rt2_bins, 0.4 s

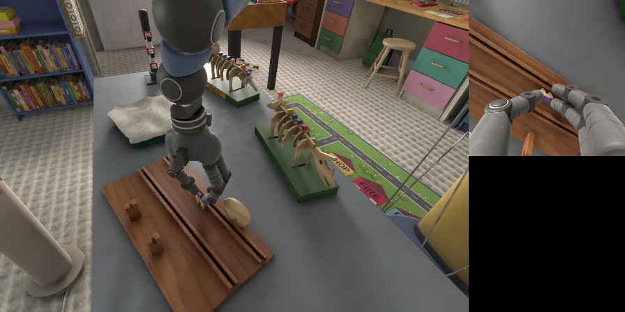R 901 -53 59, -4 1 -100, -85 52 4, 14, tips 0 -18 176, 15 19 178, -15 18 178. Camera 913 324 500, -17 -72 -67, -98 21 2

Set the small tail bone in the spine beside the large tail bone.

0 128 128 126 128 128 128 234 128 127 129 128 127 128 128 127 128
